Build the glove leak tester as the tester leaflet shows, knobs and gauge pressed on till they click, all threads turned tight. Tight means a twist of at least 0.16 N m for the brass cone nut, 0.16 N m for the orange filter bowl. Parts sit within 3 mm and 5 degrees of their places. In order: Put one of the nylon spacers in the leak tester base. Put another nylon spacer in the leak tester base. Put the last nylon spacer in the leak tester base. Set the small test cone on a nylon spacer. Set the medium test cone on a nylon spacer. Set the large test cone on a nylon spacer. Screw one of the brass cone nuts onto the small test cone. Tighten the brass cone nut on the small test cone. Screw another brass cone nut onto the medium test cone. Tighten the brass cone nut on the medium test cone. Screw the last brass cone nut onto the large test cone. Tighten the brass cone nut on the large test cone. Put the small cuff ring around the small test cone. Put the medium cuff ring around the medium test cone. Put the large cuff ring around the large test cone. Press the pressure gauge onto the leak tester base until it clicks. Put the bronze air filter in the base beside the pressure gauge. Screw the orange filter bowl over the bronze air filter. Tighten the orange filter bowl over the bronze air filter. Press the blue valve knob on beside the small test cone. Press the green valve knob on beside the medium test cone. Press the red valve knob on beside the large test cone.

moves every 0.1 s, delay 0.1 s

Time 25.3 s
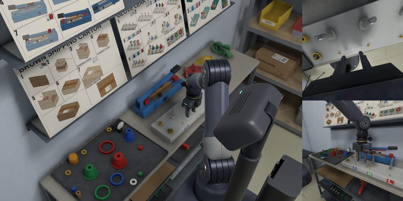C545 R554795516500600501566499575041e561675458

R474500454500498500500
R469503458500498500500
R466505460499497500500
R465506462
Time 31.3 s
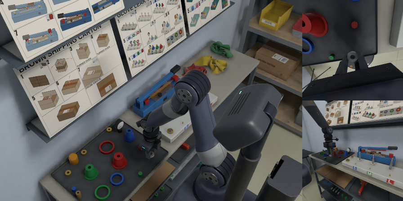C545 R504800460499600499556501583030e538669433

R531490544501501499500
R531489545
R532489546500501500500
R532490545500502500500
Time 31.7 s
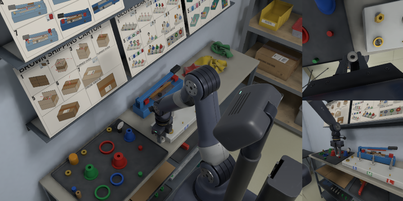C545 R517795479500600500557500582030e546668439

R531490545501502499500
R531490545501502499500
R531490545
R531490545
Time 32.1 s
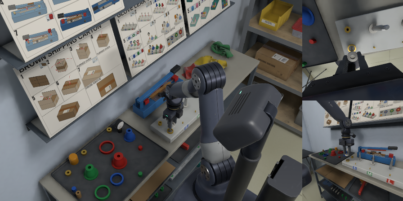C545 R531791499500600500560501580030e553670446

R531490545501501499500
R531490545501502500500
R531490544500502500500
R531490544500502500500
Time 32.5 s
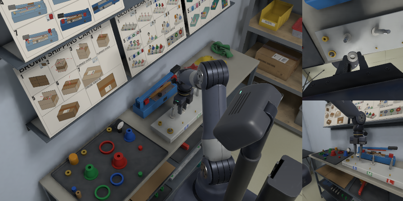C545 R542787516500600500561500579030e558674455

R530491545
R528493545501501499500
R527495547501502499500
R525496548
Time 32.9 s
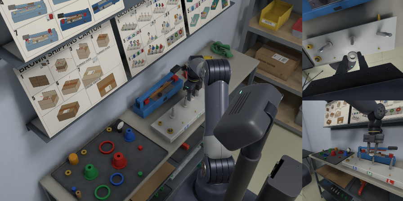C545 R556783536499600499563501578030e563681466

R522498545500501500500
R519499541
R514499531501501500500
R508499519
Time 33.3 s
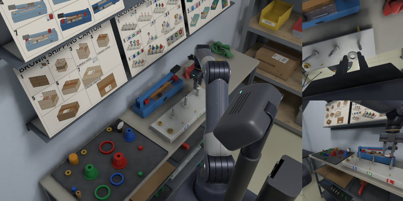C545 R567781558500600499564501577030e567694480

R503499509
R501499502
hold
hold
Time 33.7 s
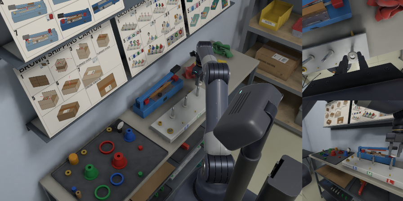C545 R569781564500600500565500576030e568698483

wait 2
R499499498
hold
R499499498
hold
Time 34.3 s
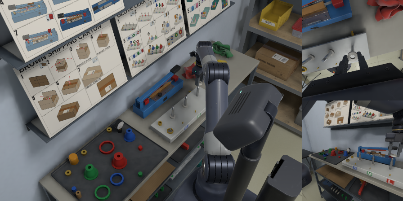C545 R569781564500600500565500576030e568698483

hold
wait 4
R500505499
R501511499
R501515499
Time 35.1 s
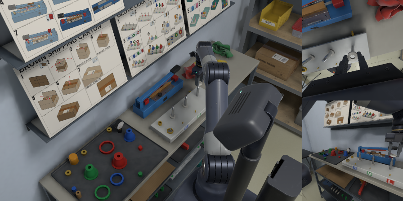C545 R569781563500600500565500576030e568698483

R500514499
R500515499
R500515498
R500519498
